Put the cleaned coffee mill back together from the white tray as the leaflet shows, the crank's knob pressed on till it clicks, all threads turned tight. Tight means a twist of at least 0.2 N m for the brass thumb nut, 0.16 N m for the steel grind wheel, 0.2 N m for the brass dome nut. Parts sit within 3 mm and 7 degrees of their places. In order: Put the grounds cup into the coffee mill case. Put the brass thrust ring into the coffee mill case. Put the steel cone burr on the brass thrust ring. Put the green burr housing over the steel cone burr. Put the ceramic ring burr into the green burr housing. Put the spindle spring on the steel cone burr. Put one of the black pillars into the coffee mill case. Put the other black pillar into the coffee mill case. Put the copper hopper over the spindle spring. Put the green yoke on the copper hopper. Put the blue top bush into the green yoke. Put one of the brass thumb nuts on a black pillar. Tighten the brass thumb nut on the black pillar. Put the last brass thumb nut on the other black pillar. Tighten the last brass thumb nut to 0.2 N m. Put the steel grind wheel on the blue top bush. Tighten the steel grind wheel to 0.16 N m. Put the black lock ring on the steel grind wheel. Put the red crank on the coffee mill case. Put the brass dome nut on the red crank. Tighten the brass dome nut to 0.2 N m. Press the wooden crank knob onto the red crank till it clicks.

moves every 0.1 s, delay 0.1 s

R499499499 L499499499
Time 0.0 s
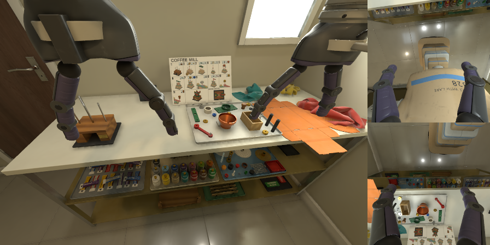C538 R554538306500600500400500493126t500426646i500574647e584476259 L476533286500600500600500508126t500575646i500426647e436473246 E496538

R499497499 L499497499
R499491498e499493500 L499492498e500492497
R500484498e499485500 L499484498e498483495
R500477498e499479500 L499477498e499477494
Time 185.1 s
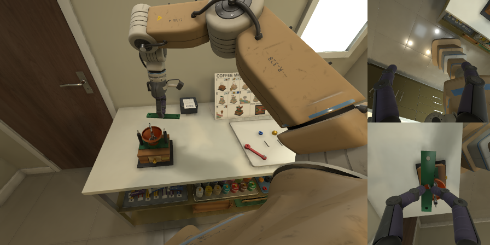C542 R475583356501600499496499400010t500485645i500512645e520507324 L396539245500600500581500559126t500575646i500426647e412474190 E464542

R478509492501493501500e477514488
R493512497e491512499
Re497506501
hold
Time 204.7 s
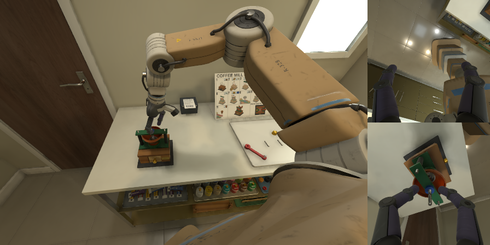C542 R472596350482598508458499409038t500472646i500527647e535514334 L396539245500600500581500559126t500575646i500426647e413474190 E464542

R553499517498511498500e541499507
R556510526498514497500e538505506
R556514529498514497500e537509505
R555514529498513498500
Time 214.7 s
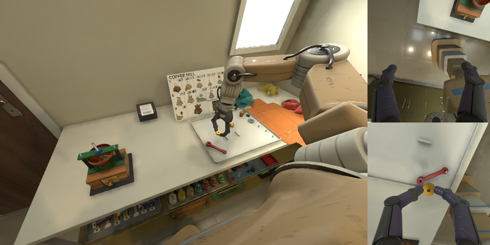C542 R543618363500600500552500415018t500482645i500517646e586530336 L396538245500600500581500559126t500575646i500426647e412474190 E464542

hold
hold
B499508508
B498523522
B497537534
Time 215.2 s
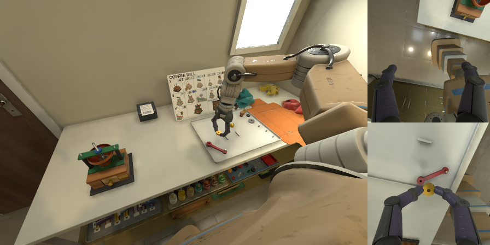C542 R543618362499600499552500415018t500482645i500517646e585530335 L395538245500600500581501559126t500575646i500426647e411474189 E464542

B496543540
B496540537
B498528526
B501514514
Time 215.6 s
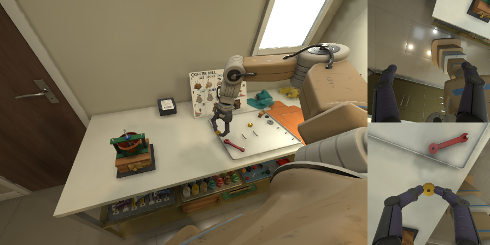C542 R543617363500600500552500415018t500482645i500517646e587530336 L395539245500600500581500559126t500575646i500426647e413474190 E464542

B507513516
B514524529
B518535540
B519537542
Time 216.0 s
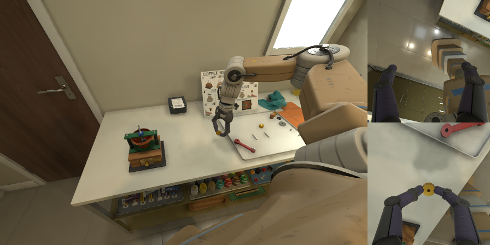C542 R542619363499600499552500415018t500482645i500517646e582530335 L395538245499600499581501559126t500575646i500426647e409474190 E464542

B515527532
B507512515
hold
hold
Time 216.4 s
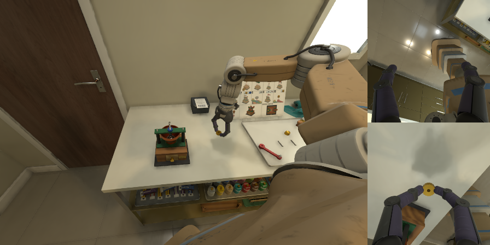C542 R545617363500600500552500415018t500482645i500517646e590530336 L396539245501600500581499559126t500575646i500426647e416474190 E464542

hold
hold
hold
hold
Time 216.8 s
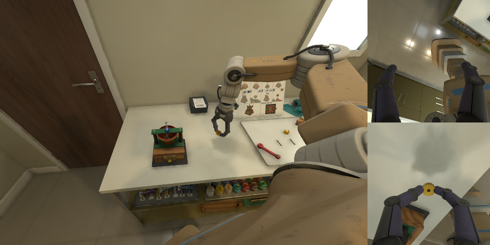C542 R543618363499600500552500415018t500482645i500517646e585530336 L395538245500600500581500559126t500575646i500426647e412474190 E464542

hold
hold
hold
R498497499500499500500
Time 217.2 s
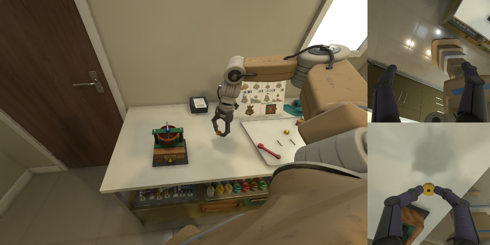C542 R543618363499600500552500415018t500482645i500517646e586530336 L395538245500600500581500559126t500575646i500426647e412474190 E464542

R489495503500492500500
R478491509500483500500
R466487515501474500500
R458484518501469500500
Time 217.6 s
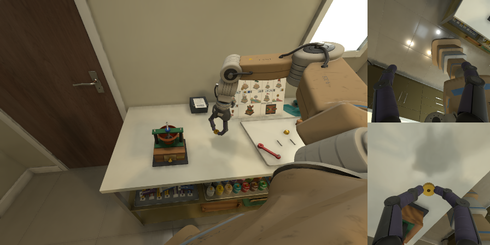C542 R539616365499600499562500421018t500483645i500517646e581529337 L395538245500600500581500559126t500575646i500426647e412474190 E464542

R455483518501465500500
R454483516500464500500
R455483512501464500500
R456483507501465500500
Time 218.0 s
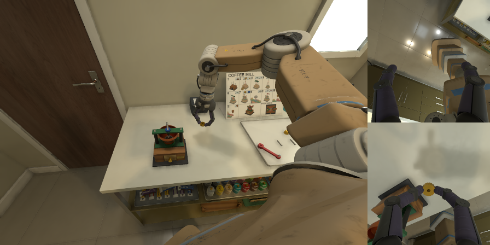C542 R521610373500600499591500459018t500483645i500517646e561524341 L395539245500600500581500559126t500575646i500426647e412474190 E464542

R456482502501465500500
R455482496501464500500
R453481489501463500500
R452480483501464500500t500519492i500470485
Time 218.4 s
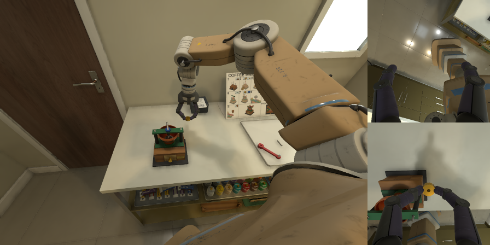C542 R502604374500600500600500509018t500483645i500517646e541520338 L396539245500600500581500559126t500575646i500426647e413474190 E464542

R451479474500464500500
R453480468500466500500
R456481465500467501500
R460483465500469501500
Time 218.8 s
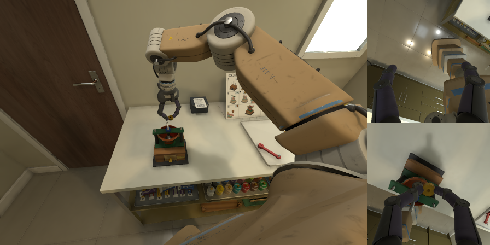C542 R482596365501600501582499557018t500482645i500516646e525514330 L396539245500600500581500559126t500575646i500426647e413474190 E464542

R470486471500476500500
R479490479500483500500
R490494489499491500500
hold
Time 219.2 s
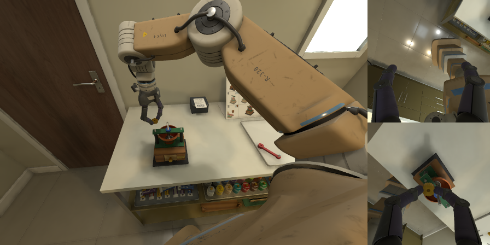C542 R468590354500600501556499583018t500482645i500516646e515511322 L396539245500600500581500559126t500575646i500426647e413474190 E464542

hold
hold
hold
hold
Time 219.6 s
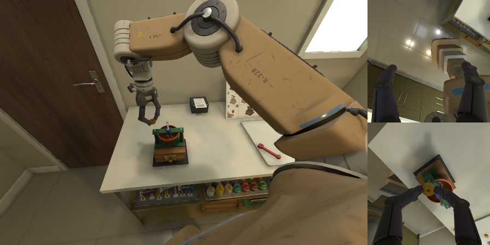C542 R467590353500600500554500584018t500482645i500516646e514511321 L396539245500600500581500559126t500575646i500426647e413474190 E464542

R503500499
hold
R503500499
hold
hold
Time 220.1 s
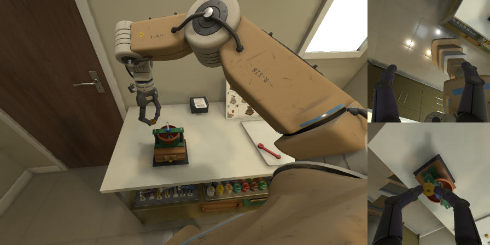C542 R467590353500600500554500584018t500482645i500516646e514511322 L396539245500600500581500559126t500575646i500426647e413474190 E464542

hold
R502507499499500501500
R503516499
R503520499499500501500
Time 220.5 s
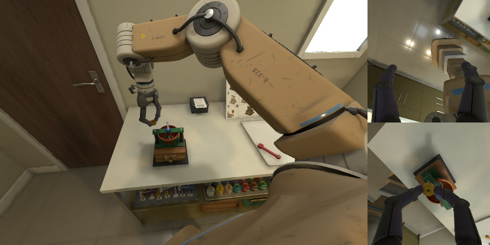C542 R468593353500600499554501584018t500482645i500516646e515511323 L396539245500600500581500559126t500575646i500426647e413474190 E464542

R502517499499500501500
R502512499
R502508499
hold
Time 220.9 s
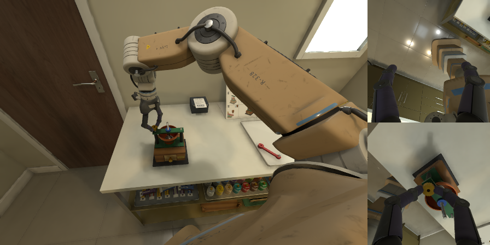C542 R468599353499600498554502584018t500482645i500516646e516515325 L396539245500600500581500559126t500575646i500426647e413474190 E464542

R501500499
hold
hold
R502501499
